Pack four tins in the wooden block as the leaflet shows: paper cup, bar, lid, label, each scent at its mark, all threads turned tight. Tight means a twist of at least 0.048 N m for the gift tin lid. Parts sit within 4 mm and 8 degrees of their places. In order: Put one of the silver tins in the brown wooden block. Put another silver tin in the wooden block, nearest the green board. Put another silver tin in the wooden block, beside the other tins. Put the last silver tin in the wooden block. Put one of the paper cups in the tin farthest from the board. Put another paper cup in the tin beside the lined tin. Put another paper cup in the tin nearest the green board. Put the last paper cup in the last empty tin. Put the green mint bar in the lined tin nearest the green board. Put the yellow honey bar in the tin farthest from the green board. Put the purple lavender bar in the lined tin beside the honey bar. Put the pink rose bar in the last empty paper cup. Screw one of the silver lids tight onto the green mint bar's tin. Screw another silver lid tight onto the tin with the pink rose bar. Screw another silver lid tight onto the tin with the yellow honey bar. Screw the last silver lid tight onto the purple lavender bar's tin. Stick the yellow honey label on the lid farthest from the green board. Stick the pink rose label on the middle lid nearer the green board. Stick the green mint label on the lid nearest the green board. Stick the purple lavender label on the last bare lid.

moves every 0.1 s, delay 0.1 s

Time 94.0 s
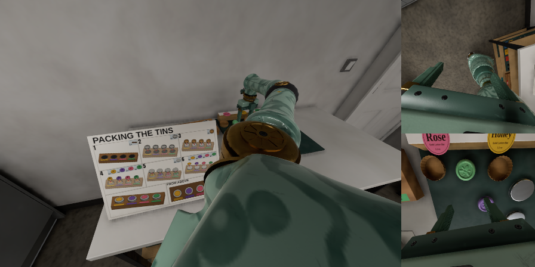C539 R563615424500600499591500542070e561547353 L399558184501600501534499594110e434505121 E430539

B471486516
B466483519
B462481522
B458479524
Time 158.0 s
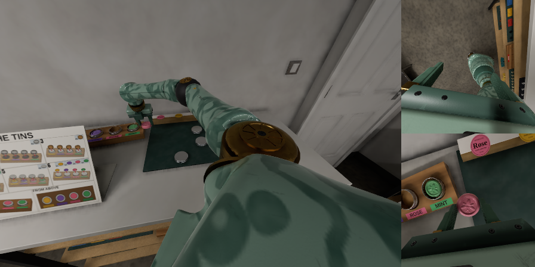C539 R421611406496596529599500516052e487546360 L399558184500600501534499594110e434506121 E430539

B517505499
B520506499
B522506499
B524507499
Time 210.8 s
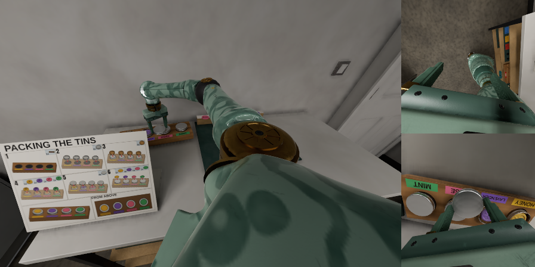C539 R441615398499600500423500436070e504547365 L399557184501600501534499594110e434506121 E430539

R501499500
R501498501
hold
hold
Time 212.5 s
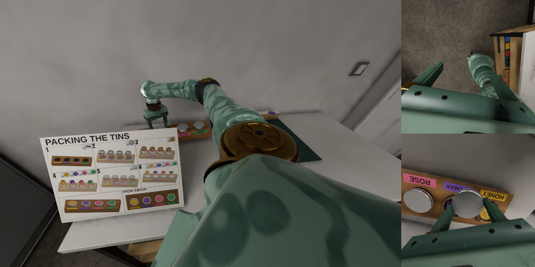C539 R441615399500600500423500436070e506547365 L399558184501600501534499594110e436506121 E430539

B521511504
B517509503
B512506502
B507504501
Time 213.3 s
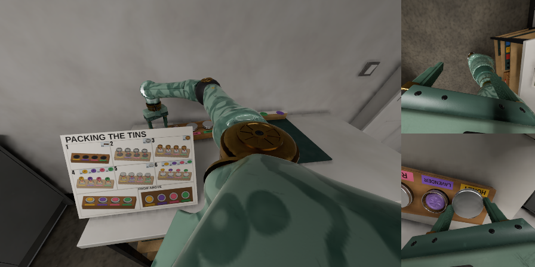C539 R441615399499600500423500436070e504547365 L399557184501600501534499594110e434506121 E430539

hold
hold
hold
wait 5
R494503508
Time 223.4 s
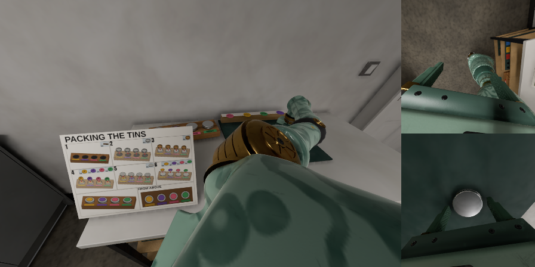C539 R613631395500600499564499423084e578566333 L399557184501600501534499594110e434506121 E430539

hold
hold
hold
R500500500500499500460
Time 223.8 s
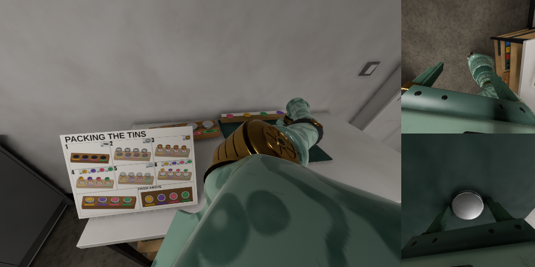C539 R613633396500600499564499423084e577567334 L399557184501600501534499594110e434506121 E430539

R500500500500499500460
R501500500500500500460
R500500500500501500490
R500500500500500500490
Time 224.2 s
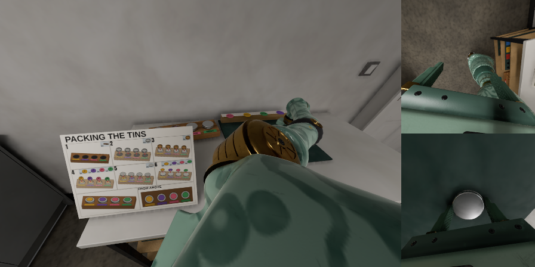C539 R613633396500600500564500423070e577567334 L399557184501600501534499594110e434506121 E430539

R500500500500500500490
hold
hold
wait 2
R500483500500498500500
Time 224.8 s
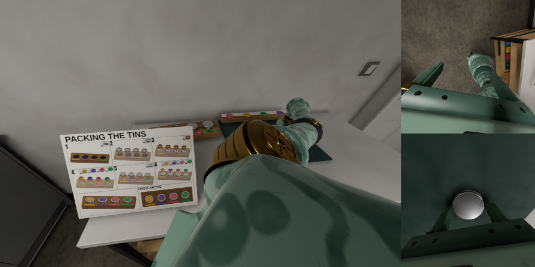C539 R613633396500600500564500423070e577567334 L399557184501600501534499594110e434506121 E430539

R500464500500493500500
R497446499500476500500
R493438499500459501500
R484434500500449501500
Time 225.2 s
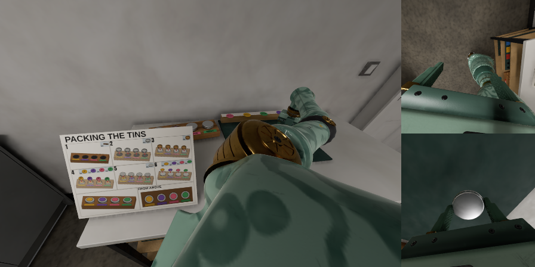C539 R612617396500600500580500440070e581563331 L399557184501600501534499594110e434506121 E430539

R475437502500448501500
R462446502500447500500
R450457503500447500500
R441470504500447500500e499496502
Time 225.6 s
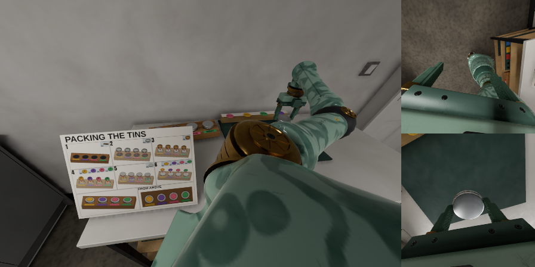C539 R599593397501600500600499509070e585554327 L399557184501600501534499594110e434506121 E430539

R435482504499448501500e495500508
R432492505499448501500e492502513
R430497505499447500500e490501515
R430499505500447501500e488499518
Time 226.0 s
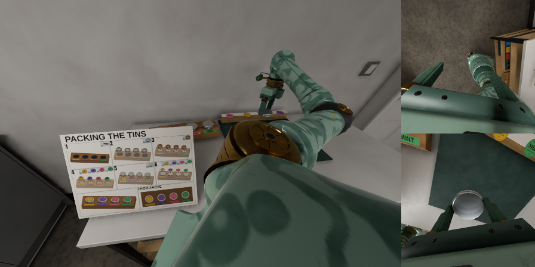C539 R573587398501600500567500574070e584553329 L399557184501600501534499594110e434506121 E430539

R430499504500448501500e486498519
R430499504500448501500e481501524
R429500504500447500500e477500527
R430501505500448501500e474497528
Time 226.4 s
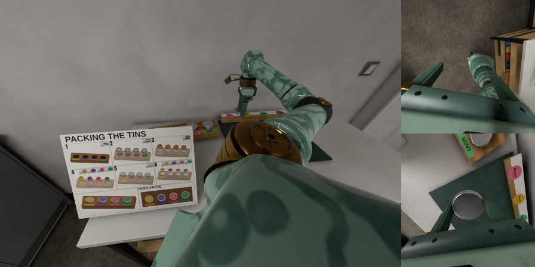C539 R540587400501600500489501599070e575552341 L399557184501600501534499594110e434506121 E430539

R431503504500448501500e469500529 Le500500499
R432506504501448501500e466503528
R432509504501448501500e462503527
R433515504501449501500e460499526
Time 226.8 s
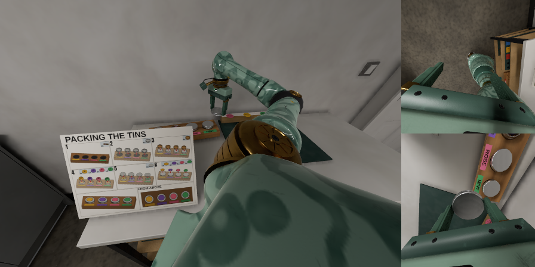C539 R516589402501600499430501572070e565552350 L399557184501600501534499594110e434505121 E430539

R434519505501449501500e461493522
R436525504501448501500
R438529505501448501500
R442534505502449501500
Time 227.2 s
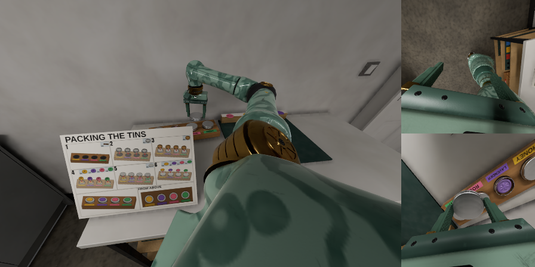C539 R489598403501600499400501505070e548549360 L399558184501600501534499594110e434506121 E430539

R446536505502450502500
R456533503501458502500
R467527502501468502500
R483516501501483501500
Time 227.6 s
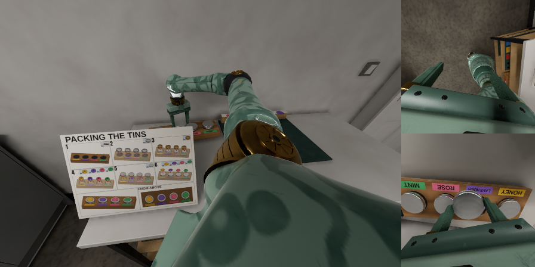C539 R468612404501600499418501443070e529542365 L399558184501600501534499594110e434506121 E430539

R495506501501494501500
R500500501
hold
hold
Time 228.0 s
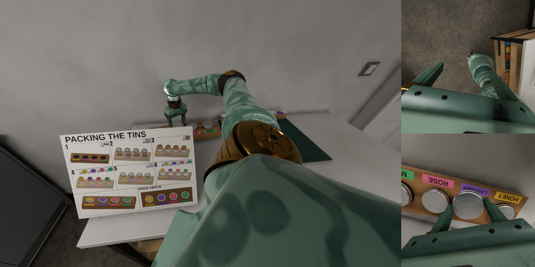C539 R465615405500600500424500435070e524542366 L399558184501600501534499594110e434506121 E430539

hold
R495504507
R489507514
R487509516
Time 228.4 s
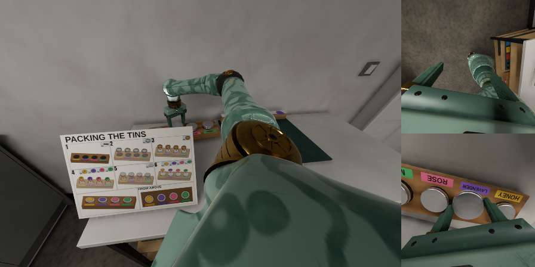C539 R464616407500600500424500436070e522542366 L399558184501600501534499594110e434506121 E430539

R490508512
R495508507
R499508503
R501509500
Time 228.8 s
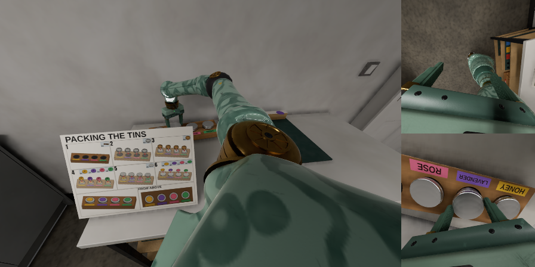C539 R461620411500600500424500436070e513543366 L399558184501600501534499594110e434506121 E430539

R501508498
R501507498
R501505500
hold
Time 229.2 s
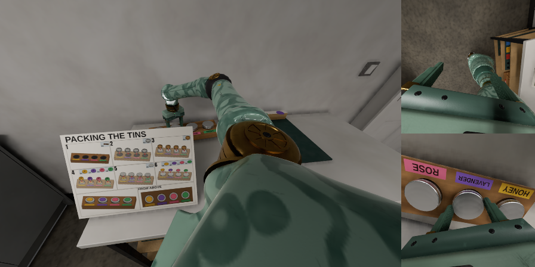C539 R461623410500600500423500436070e513544366 L399558184501600501534499594110e434506121 E430539

hold
hold
R500502500500523500500
R500502500499545500500
R500502500499556501500
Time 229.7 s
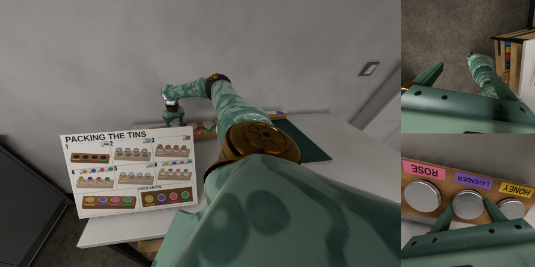C539 R461623411500600501417501444070e512544366 L399558184501600501534499594110e434506121 E430539

R500503500499557501500
R500503500499558500500
R500504501499558500500
R500504501500558501500
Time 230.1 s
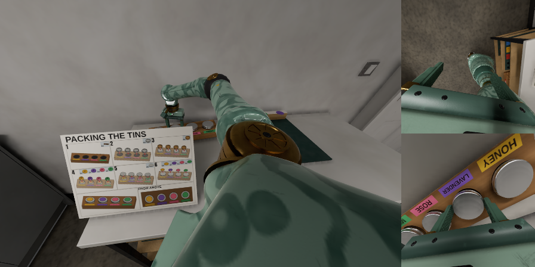C539 R461623411501600500402501521070e511544366 L399558184501600501534499594110e434506121 E430539

R500504501500558501500
R500504501500558501500e500504501 L500499501
R500504501499558501500
R500504501500557501500
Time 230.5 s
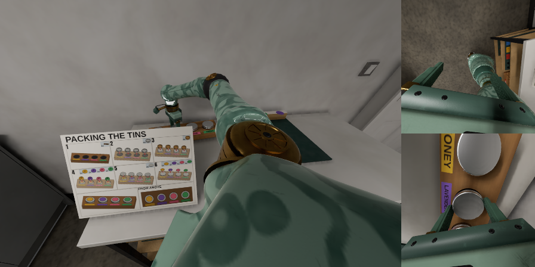C539 R460624411501600500449501586070e511544366 L399558184501600501534499594110e434506121 E430539

R501504501500558500500
R501504501500557500500
R501504501499557500500
R501504501499558500500e502504499
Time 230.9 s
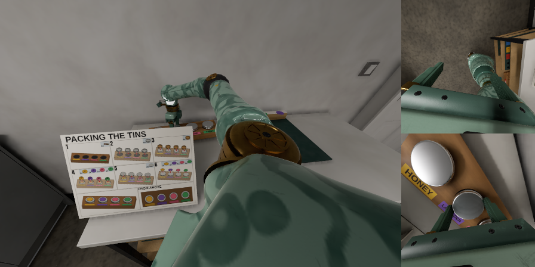C539 R460624411500600500528500596070e511544366 L399558184501600501534499594110e434506121 E430539

R501504501500558500500
R501504501500558500500
R502504501499558501500
R502504500499558501500
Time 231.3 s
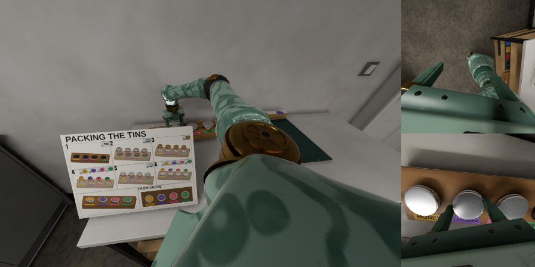C539 R460624411500600500589500545070e511545366 L399557184501600501534499594110e434506121 E430539

R502504500499557500500
R501505500499557500500
R501505500499555500500e502504499
R501505500500544501500e502504501
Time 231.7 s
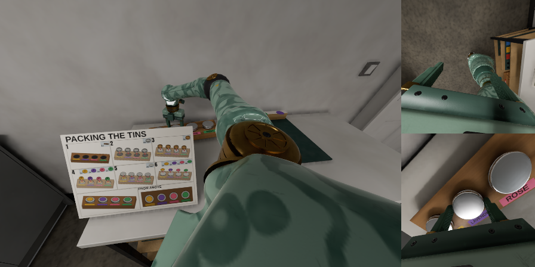C539 R461624411500600500594500466070e511544366 L399557184501600501534499594110e434506121 E430539

R501505500500532501500
R501505500500525500500
R501506500500522500500
R501506500500517500500
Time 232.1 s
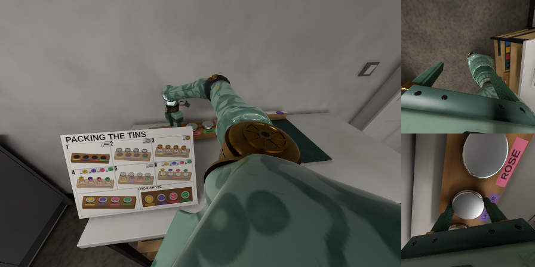C539 R461624411500600500565500424070e512545366 L399558184501600501534499594110e434506121 E430539

R501505500500512500500
R500501501500496500500
hold
R500501501500495500500
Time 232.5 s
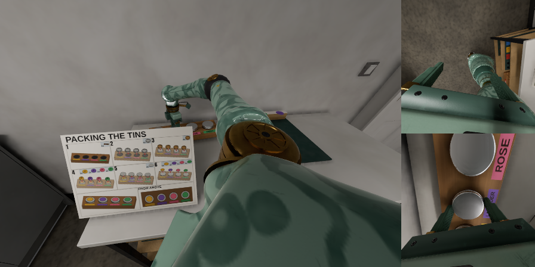C539 R461624411500600501555501416070e512545366 L399558184501600501534499594110e434506121 E430539

hold
hold
R501501500500500500511
hold
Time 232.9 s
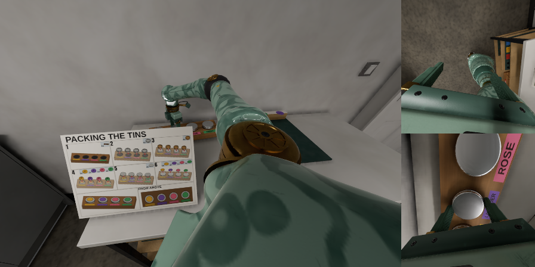C539 R461624411500600500558500419070e512545366 L399558184501600501534499594110e434506121 E430539

hold
hold
hold
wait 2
R505486502502495500500
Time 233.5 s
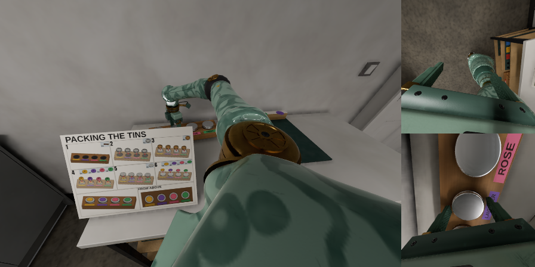C539 R461625411500600500558500419081e512545366 L399558184501600501534499594110e434506121 E430539

R514474504504488500500
R536474508509476499500
R555484511513466498500
R565491514515461496500
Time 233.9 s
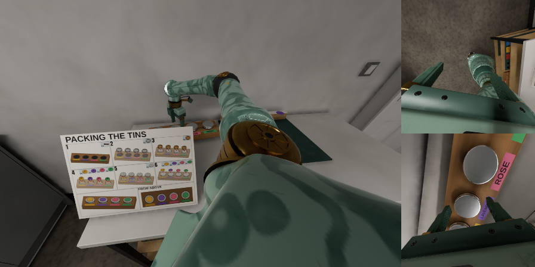C539 R467617413499600507572505430081e523543366 L399558184501600501534499594110e435506121 E430539

R566495515515460494460
R566497515515459491460e562518475
R566498514516460489462e557520471
R566498514516461487500e551520468
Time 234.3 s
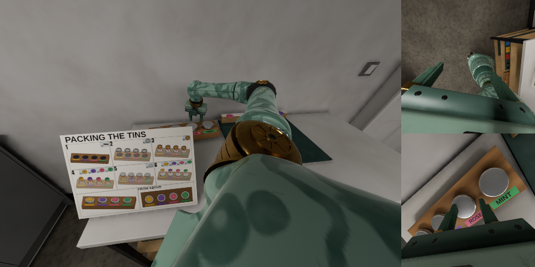C539 R494614419496596527598509483041e551549359 L399558184501600501534499594110e434506121 E430539

R567498515517462485500e547519464
R566498514517463483500e541517463
R566498514517464481500e536515462
R567497514517464479500e531512463
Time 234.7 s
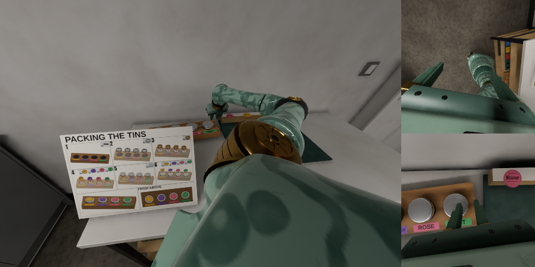C539 R521613425494588547592487537026e571557345 L399557184501600501534499594110e434506121 E430539

R566496514518465478500e526511465
R567496513518467476500e522508467
R566496513519469474500e517505473
R565496513519470472500e513502478
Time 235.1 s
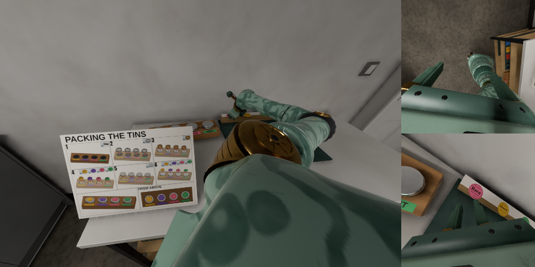C539 R548611431491577564555450567026e582561330 L399557184501600501534499594110e434506121 E430539

R563497513518472472500e510493486
R553497511515478476500e507487492
R540496508512485481500e504492496
R521497505507492489500
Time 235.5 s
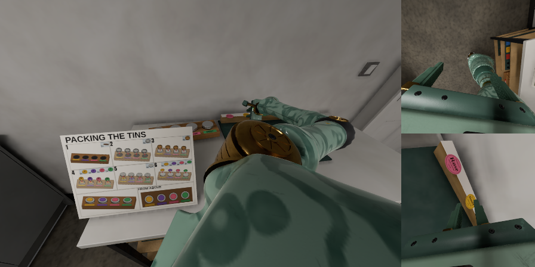C539 R573610436490563577505423563026e586559324 L399558184501600501534499594110e434506121 E430539

R508499502
hold
hold
hold
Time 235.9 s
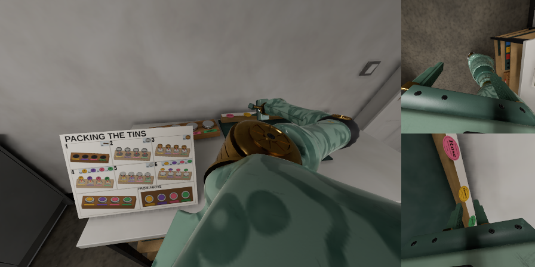C539 R579609437490559580493419558026e587558323 L399557184501600501534499594110e435505121 E430539

hold
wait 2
R498510504
R497521508
R496526512
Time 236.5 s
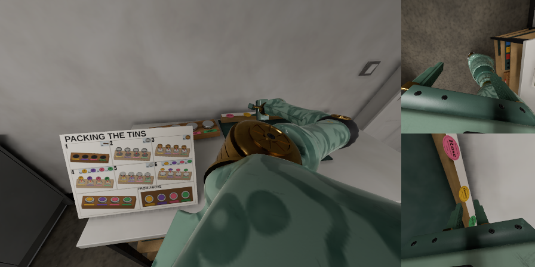C539 R578610438490559580493419558026e586559324 L399557184501600501534499594110e434505121 E430539

R497524512
R497517514
R498509515
R499504512
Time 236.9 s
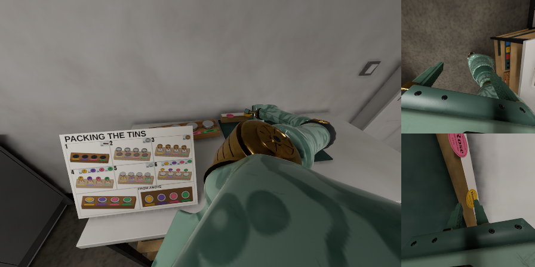C539 R577620443490559580493419558026e581566330 L399557184501600501534499594110e434505121 E430539

R499501508
hold
hold
hold
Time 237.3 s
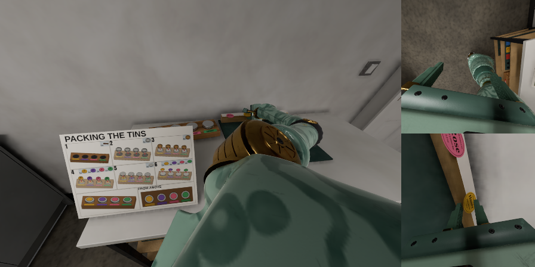C539 R576621447490559580493419558026e577568333 L399557184501600501534499594110e435505121 E430539

R501500500500500500474
hold
hold
hold
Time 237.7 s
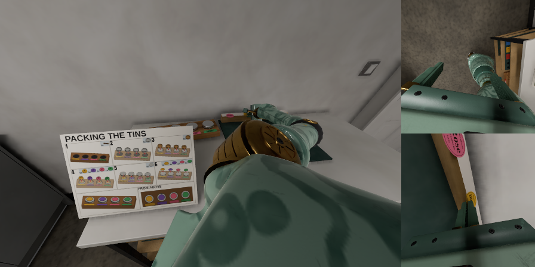C539 R576620447490558581493419558000e577568334 L399557184501600501534499594110e435505121 E430539

hold
hold
R500502500499500503500
R500502500499500505500
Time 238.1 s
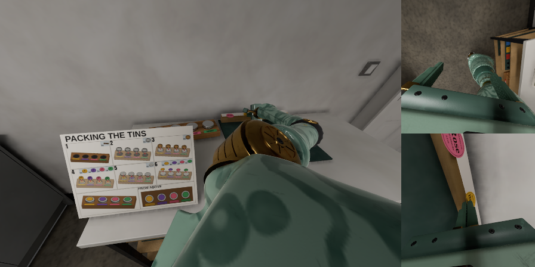C539 R577620447490558581493419558000e577568334 L399557184501600501534499594110e435506121 E430539

R500502500498500507500
R500502500498500508500
R500502500498500508500
R500502500499501507500
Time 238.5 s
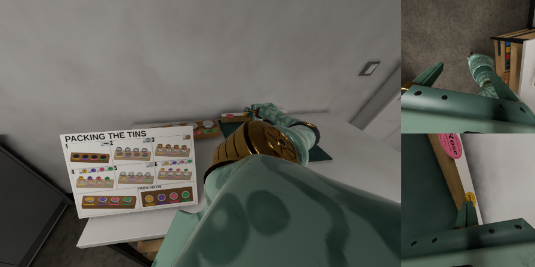C539 R576620447485558580499419559001e576571333 L399557184501600501534499594110e435505121 E430539

R500501500499501506500
R500500500
R500500500499500503500
hold
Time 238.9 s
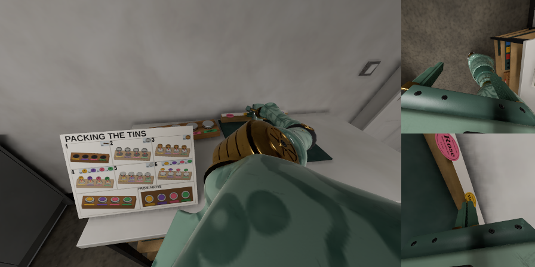C539 R576620447482558579504420560002e575572334 L399557184501600501534499594110e435505121 E430539

hold
R501500500500501499500
R501500500500501496500
R501500500501501494500
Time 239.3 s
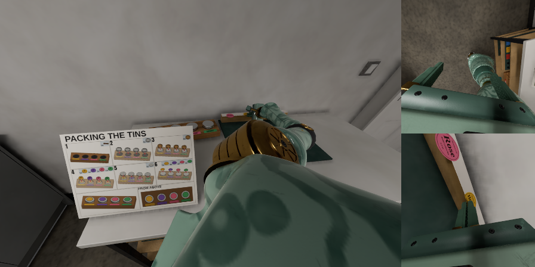C539 R576620447481558579503420560002e575572334 L399557184501600501534499594110e435505121 E430539

R501500500501501493500
R501500500501501493500
R501500500501501494500
R501500500500501494500
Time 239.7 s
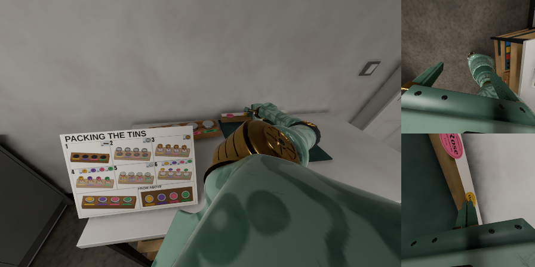C539 R576620447487559580495419558001e577569333 L399557184501600501534499594110e435505121 E430539

R501500500500501493500
R501500500501501493500
R500501500501501493500
R500501500501500492500
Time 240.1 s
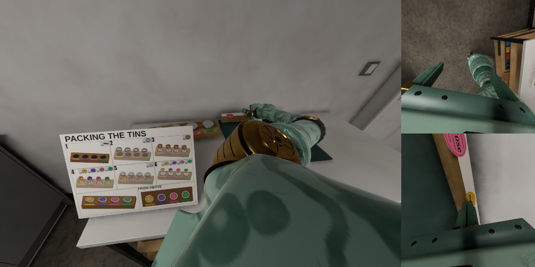C539 R576620447493559581489419558001e578565334 L399557184501600501534499594110e435505121 E430539

R500501500500500492500e500491502
R501500500500500494500
R501499500500499495500
hold
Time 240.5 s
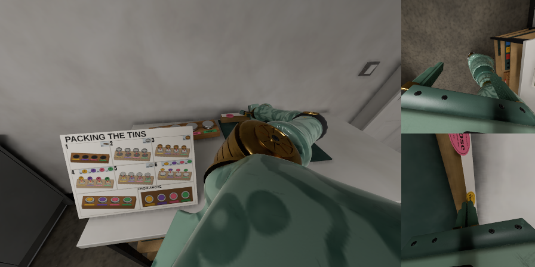C539 R576621447499558581482420557002e578562335 L399557184501600501534499594110e434506121 E430539

hold
hold
R500499500500500502500
R500499500499500505500
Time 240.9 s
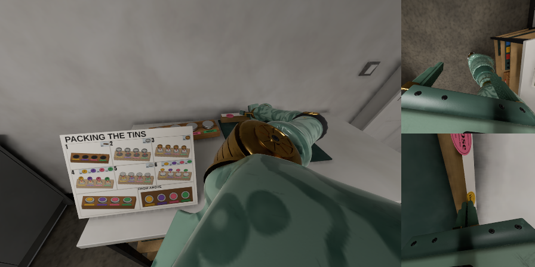C539 R576621446499558581480420557002e578562334 L399557184501600501534499594110e434506121 E430539

R500499500499499506500
R500499500500499506500
R500499500500499506500e500504498
R500499500500499506500
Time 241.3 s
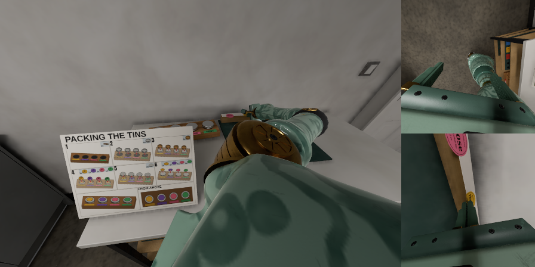C539 R576621446495559581488419558001e578560336 L399557184501600501534499594110e434506121 E430539

R500500500499499506500
R500500500499500506500
R500500500500500507500
R500500500500500508500
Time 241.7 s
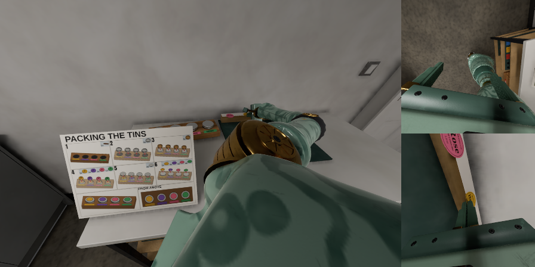C539 R576620447489559580494420559001e578564335 L399557184501600501534499594110e434506121 E430539

R500500500499500508500
R501500500499500508500
R501500500499500508500
R501501500499501509500
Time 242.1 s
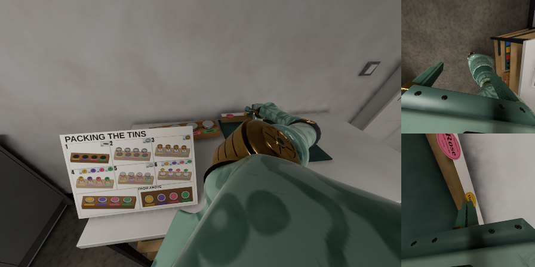C539 R576620447483559579501420560002e576569334 L399557184501600501534499594110e434506121 E430539

R501501500499501508500
R501500500499501508500
R501500500499501507500
R501499499
